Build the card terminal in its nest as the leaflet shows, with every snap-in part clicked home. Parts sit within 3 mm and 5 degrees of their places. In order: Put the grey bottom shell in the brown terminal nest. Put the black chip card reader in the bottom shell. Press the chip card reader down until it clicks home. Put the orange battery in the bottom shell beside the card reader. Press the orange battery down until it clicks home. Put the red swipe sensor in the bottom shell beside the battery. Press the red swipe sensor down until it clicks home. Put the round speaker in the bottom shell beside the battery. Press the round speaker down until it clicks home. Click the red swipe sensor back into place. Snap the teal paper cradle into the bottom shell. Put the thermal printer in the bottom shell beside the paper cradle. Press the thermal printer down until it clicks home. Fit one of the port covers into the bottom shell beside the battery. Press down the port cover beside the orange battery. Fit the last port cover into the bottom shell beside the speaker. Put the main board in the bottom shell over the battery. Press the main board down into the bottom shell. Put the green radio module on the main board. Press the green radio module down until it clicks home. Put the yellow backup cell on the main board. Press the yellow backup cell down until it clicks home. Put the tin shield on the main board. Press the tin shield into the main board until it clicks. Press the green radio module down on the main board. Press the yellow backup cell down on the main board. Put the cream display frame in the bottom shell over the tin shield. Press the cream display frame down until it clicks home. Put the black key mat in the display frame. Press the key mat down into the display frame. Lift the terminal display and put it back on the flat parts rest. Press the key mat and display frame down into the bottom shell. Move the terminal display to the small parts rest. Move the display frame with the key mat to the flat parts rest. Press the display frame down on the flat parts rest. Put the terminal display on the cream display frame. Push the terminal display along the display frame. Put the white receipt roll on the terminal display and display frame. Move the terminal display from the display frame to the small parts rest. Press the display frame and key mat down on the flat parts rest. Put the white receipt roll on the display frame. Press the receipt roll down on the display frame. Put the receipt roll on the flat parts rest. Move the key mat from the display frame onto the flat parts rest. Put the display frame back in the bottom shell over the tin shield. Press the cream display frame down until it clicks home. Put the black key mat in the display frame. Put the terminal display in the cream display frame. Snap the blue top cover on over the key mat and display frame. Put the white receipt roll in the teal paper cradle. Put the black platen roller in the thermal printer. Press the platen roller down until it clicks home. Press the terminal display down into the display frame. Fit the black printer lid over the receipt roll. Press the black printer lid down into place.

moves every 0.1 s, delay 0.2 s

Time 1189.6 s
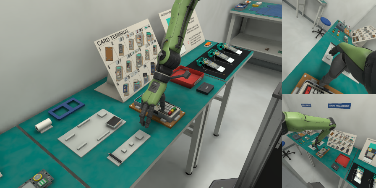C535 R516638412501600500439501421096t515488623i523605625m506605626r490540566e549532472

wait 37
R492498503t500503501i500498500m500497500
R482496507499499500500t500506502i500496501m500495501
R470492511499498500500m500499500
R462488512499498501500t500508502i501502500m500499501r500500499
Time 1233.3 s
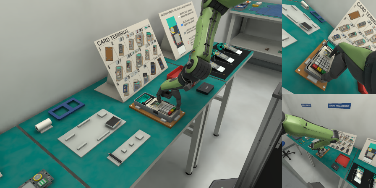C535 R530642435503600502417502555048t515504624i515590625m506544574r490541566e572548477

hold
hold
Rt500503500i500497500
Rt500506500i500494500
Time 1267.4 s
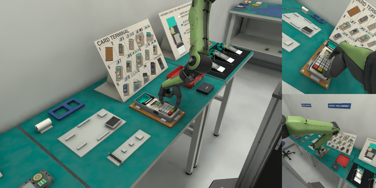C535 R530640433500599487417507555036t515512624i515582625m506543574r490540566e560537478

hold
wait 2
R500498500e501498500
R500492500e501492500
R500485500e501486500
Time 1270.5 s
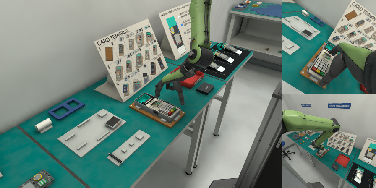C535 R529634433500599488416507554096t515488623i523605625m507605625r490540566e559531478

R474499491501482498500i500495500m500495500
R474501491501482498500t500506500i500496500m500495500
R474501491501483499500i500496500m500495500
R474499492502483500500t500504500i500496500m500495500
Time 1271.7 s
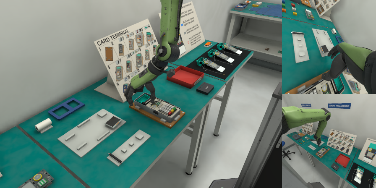C535 R502631425507600503401507490067t515507624i524590626m506588625r490540566e533515460

R485497497492486493500m500501500
R486494498492486494500
R487491499493485495500m500501500
R487488499493485496500
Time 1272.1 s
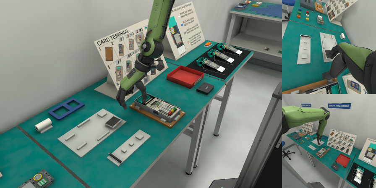C535 R495630423517599497407515467064t515508624i524587626m506586625r490540566e532514459

R486486498494484499500
R485485497495484503500
R484487496498485507500
R482488494501487510500
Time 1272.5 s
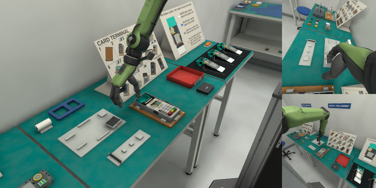C535 R490625423523597493417516446065t515507624i524587626m506587625r490540567e532514458

R481489493503488512500
R480488492504488512500
R481486493503487510500
R483484494502486508500
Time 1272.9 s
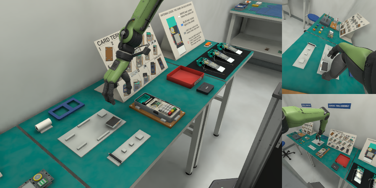C535 R482621421512599496428506431065t515507624i524587626m506587625r490540567e532514458

R488486496500487504500
R494489498499490501500
R498493499
hold
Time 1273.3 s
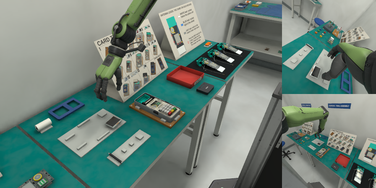C535 R475615419501600500443500418065t515507624i524587626m506587625r490540567e530513456

hold
hold
R500500500
hold
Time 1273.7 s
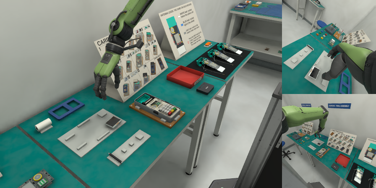C535 R474613419501600499446500416065t515507624i524587626m506587625r490540567e530512456

R500502500
R500507500e500507500
R500514500e500514500
R500521500e500520500
R500528500e501524501
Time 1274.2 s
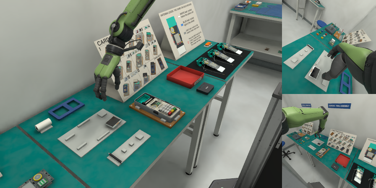C535 R474615419501600499446500416065t515507624i524587626m506587625r490540567e530513456

R499530500e502526502
R499528499500499500500e501525502
R498526499e500523501
R498525499e500523500
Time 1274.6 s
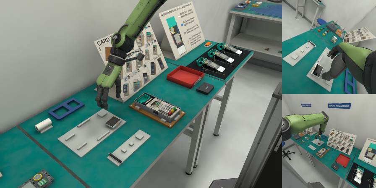C535 R475626420500600500445500416065t515507624i524587626m506587625r490540567e530523456

R498525499e500523500
R498525499e500523500
R498524499e500523500
R498519500e498521498
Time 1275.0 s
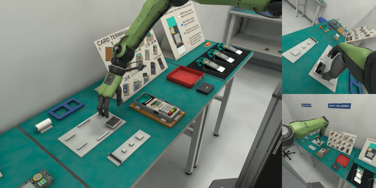C535 R475636419500600500446500416065t515507624i524587626m506587625r490540567e530533456

R498511500
hold
hold
hold
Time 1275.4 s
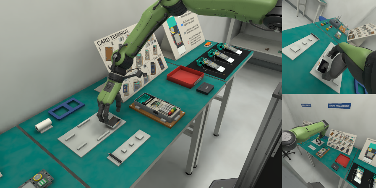C535 R474642419501600500447500415065t515507624i524587626m506587625r490540567e530541456

hold
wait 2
R501501500
R501502500
hold
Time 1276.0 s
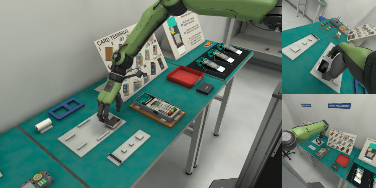C535 R474642419501600500447500416065t515507624i524587626m506587625r490540567e530541456

R500502499
R500503499
R500504500
R500504500
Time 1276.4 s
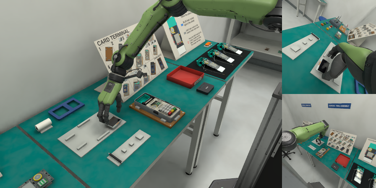C535 R474643419501600500446500416065t515507624i524587626m506587625r490540567e530542456

R500504500
R500505500
R500505500
R500505500
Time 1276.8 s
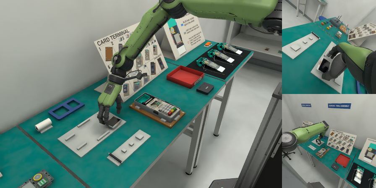C535 R474645419501600500447500416065t515507624i524587626m506587625r490540567e530544456

R500505500
R500505500
R501505499
R501504499
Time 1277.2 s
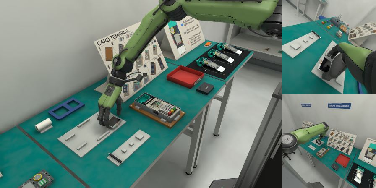C535 R474647419501600500447500416065t515507624i524587626m506587625r490540567e530546456

R500504500
R500503500
R500503500
R500502500
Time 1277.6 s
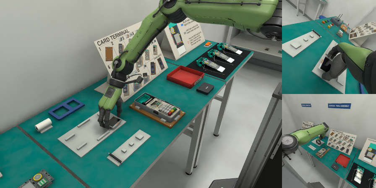C535 R474649419501600500447500416065t515507624i524587626m506587625r490540567e530548456

R500502500
hold
hold
hold
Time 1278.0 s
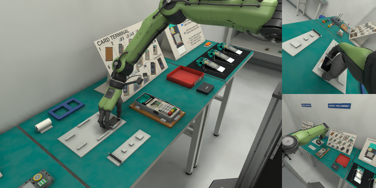C535 R474650419501600500446500416065t515507624i524587626m506587625r490540567e530549456

Rt500505500i500496500m500495500
hold
Rt500505500i500496500m500495500
Rt500504500i500495500m500495500
Rt500504500i500495500
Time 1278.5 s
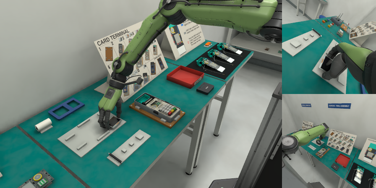C535 R474650419501600500447500416059t515510624i524584626m506584625r490540567e530549456

Rt500501500i500500499m500499500r500500499
Rt501506500i500499500m500498500r500500498
Rt501511499i500497500m500496499r500500497
Rt501511499i500495500m500495499r500500497
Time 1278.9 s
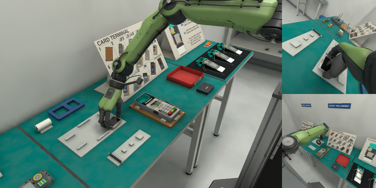C535 R474650419501600500447500416054t515512625i524581625m506581625r490540566e530549456

Rt500512499i500493500m500493499r500500497
Rm500492499r500500497
Rr500500497
Ri499494499r500500497
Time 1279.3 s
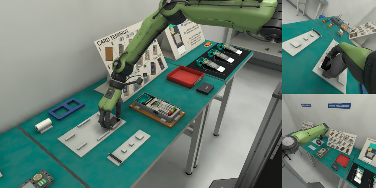C535 R474650419501600500447500416051t515514625i524581626m506580625r490540562e530549456

hold
Rm500494498r500501497
R501499500
R501494500e500494500
R501486500t501513498r500501499e500486500
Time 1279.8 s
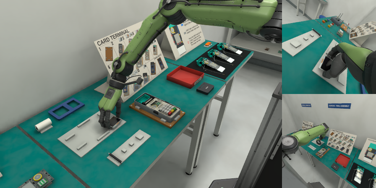C535 R474650419501600500447500416051t515513625i524580625m507580625r490541558e530549456

R500478499e500479499
R501473499e499476499
R501472500e499476499
R501475501e500477500
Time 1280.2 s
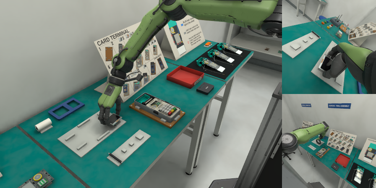C535 R474645419501600500447500416051t515513624i524580625m507580625r490542556e530544456

R501482501e501481501
R502491500
hold
hold
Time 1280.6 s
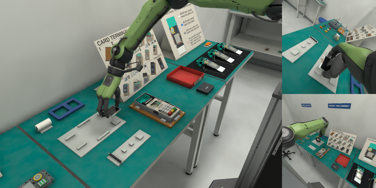C535 R474635419501600499447500415051t515513624i524580625m507580625r490542556e530534456

hold
hold
R506504495500501500500
R513509490500502500500
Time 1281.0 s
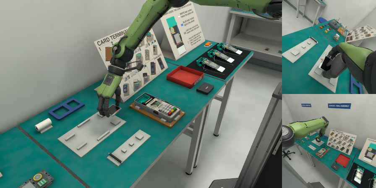C535 R474635419501600500446500416051t515513624i524580625m507580625r490542556e530533456

R521514484500503500500
R527516481500503501500
R532516479500503500500
R533513478500503500500
